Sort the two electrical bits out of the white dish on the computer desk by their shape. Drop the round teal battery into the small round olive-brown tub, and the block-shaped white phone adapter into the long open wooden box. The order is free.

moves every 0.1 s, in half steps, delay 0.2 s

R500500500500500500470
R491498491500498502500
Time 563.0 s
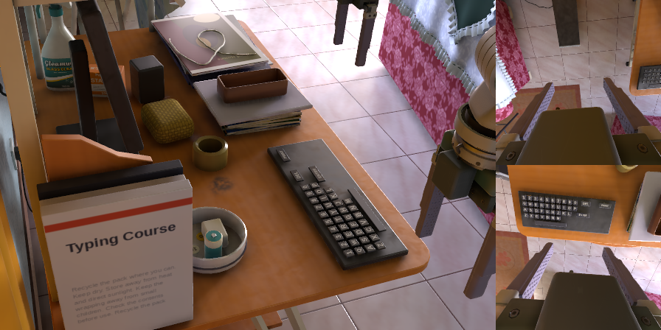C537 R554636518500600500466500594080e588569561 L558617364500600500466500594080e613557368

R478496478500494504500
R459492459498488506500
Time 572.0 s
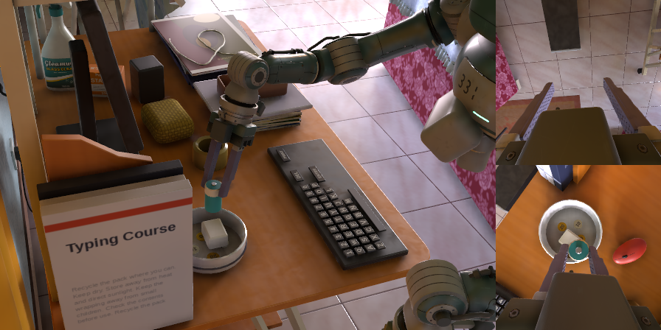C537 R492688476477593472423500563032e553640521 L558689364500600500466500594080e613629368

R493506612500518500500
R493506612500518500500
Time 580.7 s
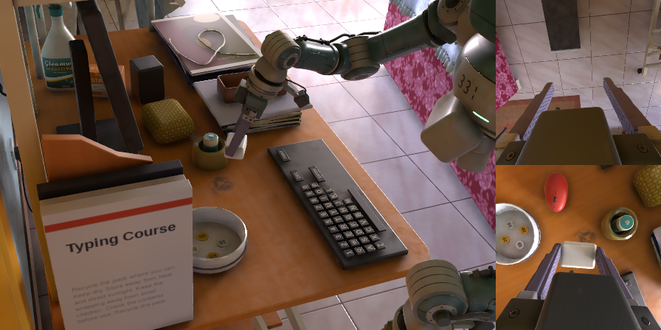C537 R501685509466594505518501598054e563647535 L558689364500600500466500594080e613629368

R521494608502540500500
R523496608500540500500
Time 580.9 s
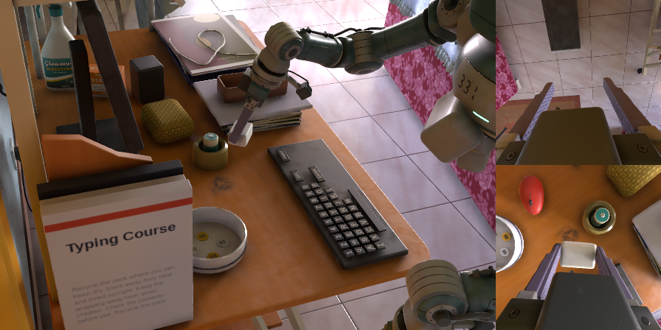C537 R503684520467594510531500595054e566646541 L558689364500600500466500594080e613629368

R523496606500540498500
R523498608502540498500
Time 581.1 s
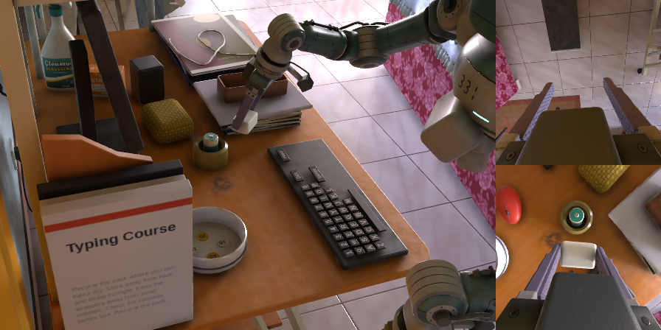C537 R505684532469594515544501590054e570645546 L558689364500600500466500594080e613629368

R521498606502538500500
R523498608502538500500
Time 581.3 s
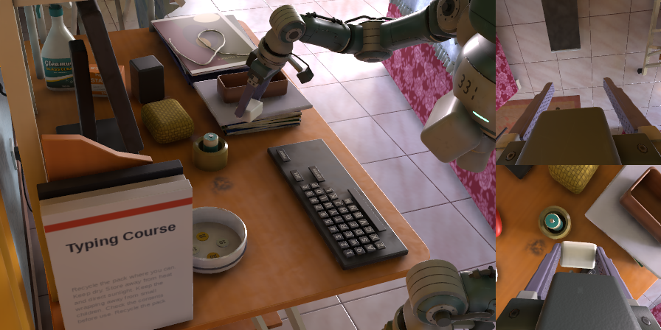C537 R508683543472594519557501582054e573644550 L558689364500600500466500594080e613629368

R523498608500540500500
R523500608500540500500
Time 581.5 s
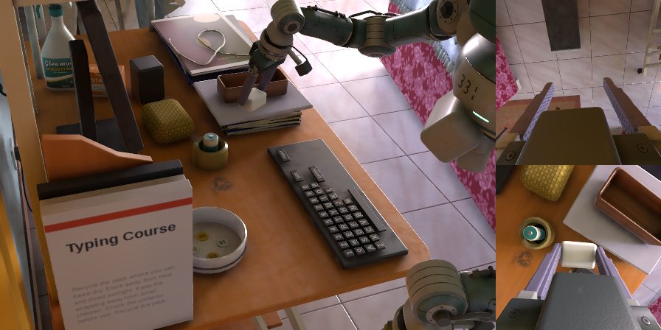C537 R510683554474594522567501574054e576643554 L558689364500600500466500594080e613629368

R521500606502538500500
R523500606502538498500
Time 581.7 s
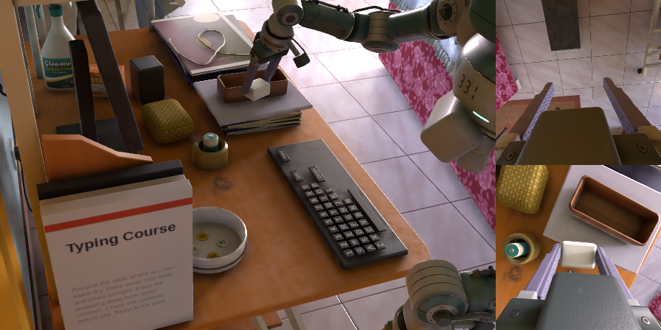C537 R513683565478594525577501563054e579641556 L558689364500600500466500594080e613629368

R522500600502538498500
R517500582502530500500
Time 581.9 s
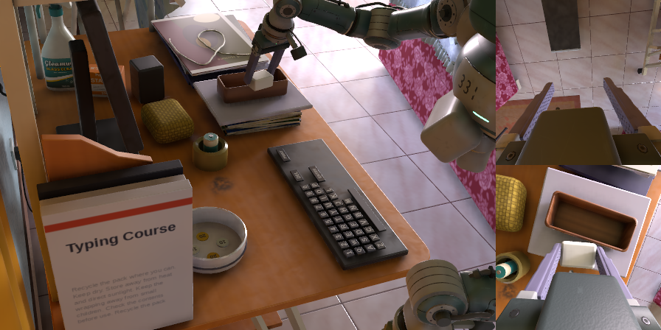C537 R515683576482594528585501552054e580640558 L558689364500600500466500594080e613629368

R513500559502522500500
R506500531
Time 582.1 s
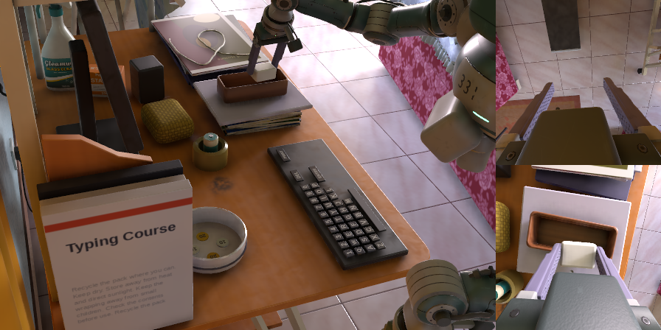C537 R517683586486594531591500540054e579638559 L558689364500600500466500594080e613629368

hold
R500500500500500500500
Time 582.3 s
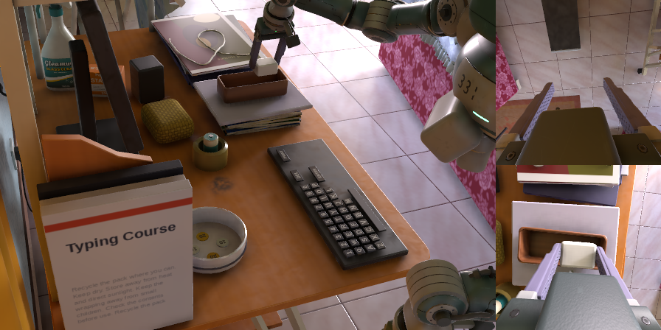C537 R519683592488594532594500534054e579637560 L558689364500600500466500594080e613629368

hold
hold
R498520498
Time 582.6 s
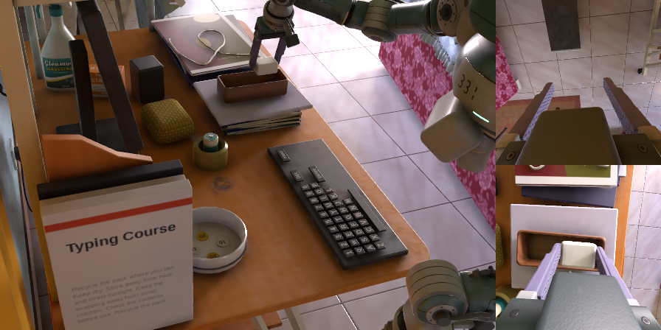C537 R519683592488594532594500534054e579636560 L558689364500600500466500594080e613629368

R498538498
R498552498
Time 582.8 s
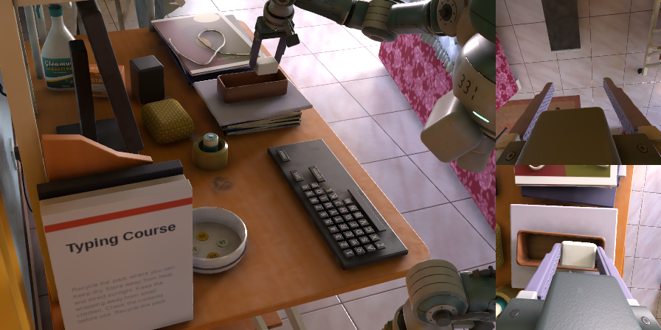C537 R518683592488594532594500534054e579636560 L558689364500600500466500594080e613629368

R498552500
R496542500
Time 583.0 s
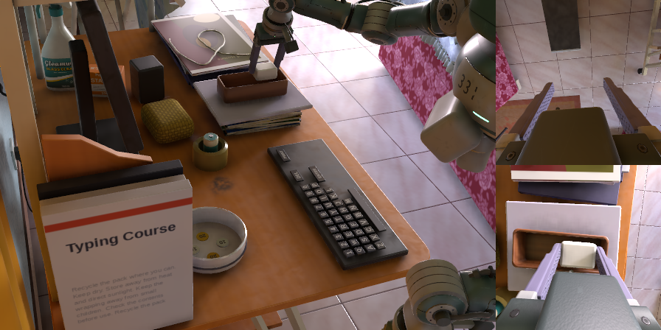C537 R518688592488594532594500534054e579638559 L558689364500600500466500594080e613629368

R498528500
R498516500
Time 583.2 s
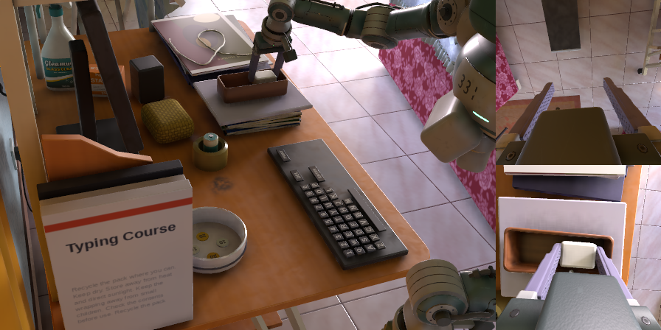C537 R518694592489594532594500534054e578639558 L558689364500600500466500594080e613629368

hold
hold
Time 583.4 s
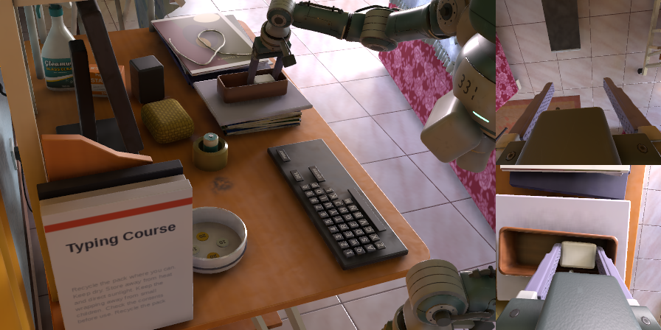C537 R518696592488594532594500534054e578640557 L558689364500600500466500594080e613629368

hold
R500500498500500500510
hold
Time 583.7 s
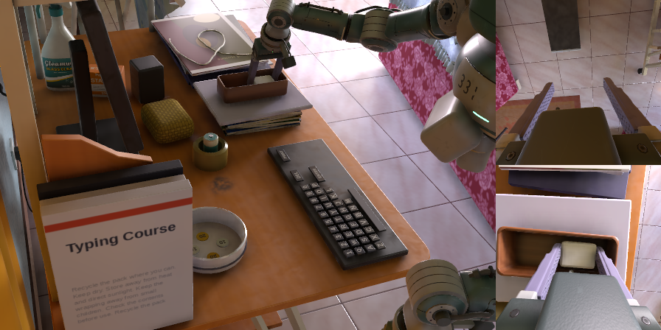C537 R518697592488594532594500534054e578641557 L558689364500600500466500594080e613629368

R500500500
hold
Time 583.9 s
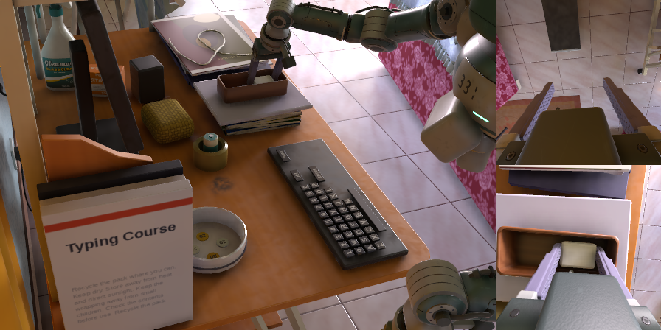C537 R518697591488594532594500534054e578641557 L558689364500600500466500594080e613629368

hold
hold
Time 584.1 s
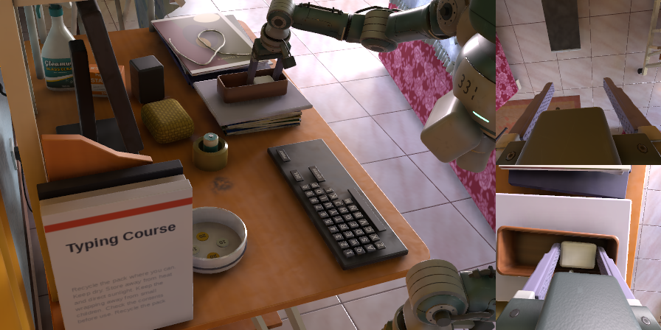C537 R518697592488594532594500534062e578641557 L558689364500600500466500594080e613629368

R500492500
R500476500
R500456500
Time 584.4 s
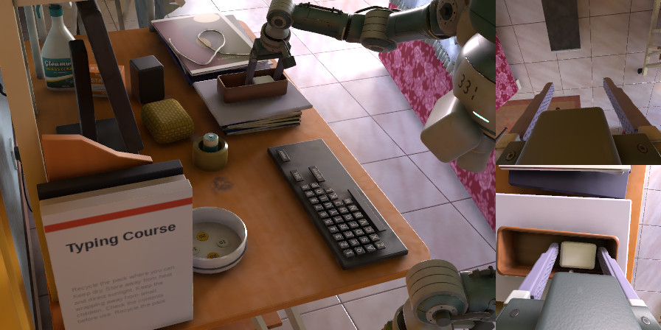C537 R518697592488594532594500534064e578641557 L558689364500600500466500594080e613629368

R502440498
R505434484
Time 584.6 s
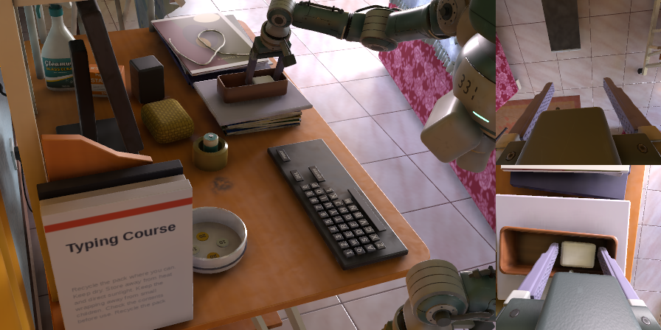C537 R518694591488594532594500534064e578640557 L558689364500600500466500594080e613629368

R513436463e513488513
R523442442
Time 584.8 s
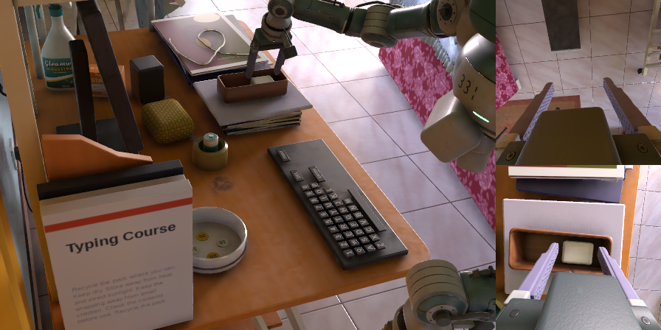C537 R518688591488594532594500534064e578638558 L558689364500600500466500594080e613629368

R528446432e517496511
R525458436e513488513
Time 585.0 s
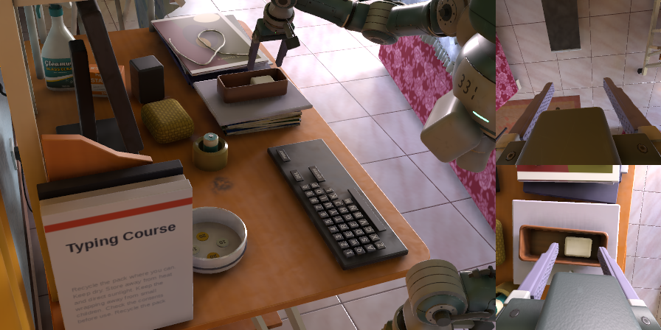C537 R519682588488594532594500534064e580637560 L558689364500600500466500594080e613629368

R518470451e509480515
R510484471e503484510
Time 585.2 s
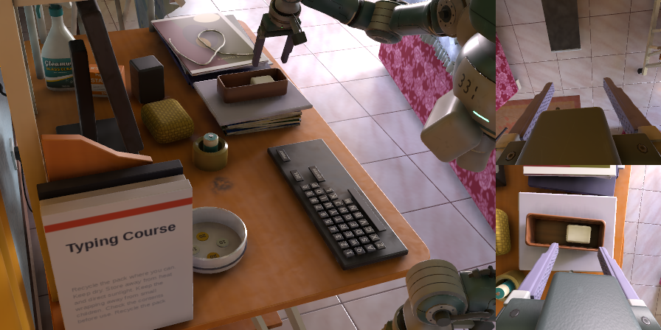C537 R522676581488594532594500534064e582637561 L558689364500600500466500594080e613629368

Re502494504
hold
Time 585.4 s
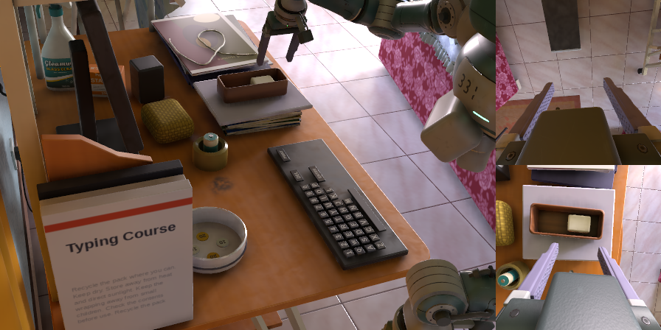C537 R524672576488594533594500534064e583635562 L558689364500600500466500594080e613629368

R500500500
hold
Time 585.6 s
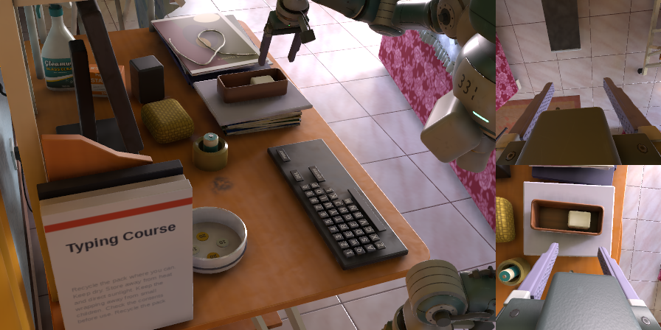C537 R524671574488594532594500534064e583634563 L558689364500600500466500594080e613629368

hold
hold
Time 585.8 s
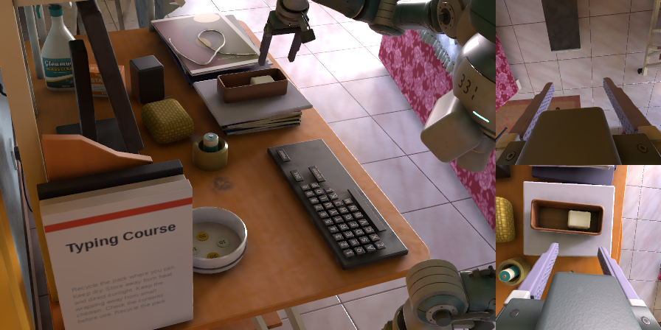C537 R524671574488594532594500534064e583634563 L558689364500600500466500594080e613629368

hold
hold
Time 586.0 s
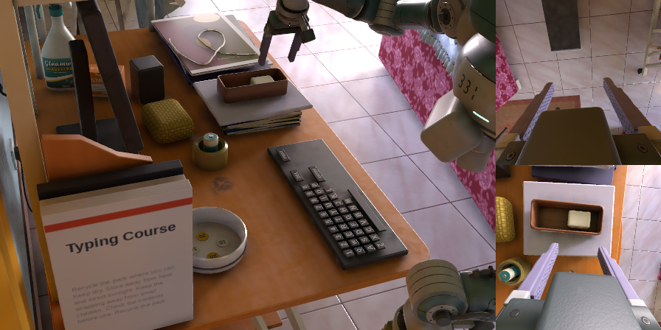C537 R524671574488594532594500534064e583634563 L558689364500600500466500594080e613629368

hold
hold
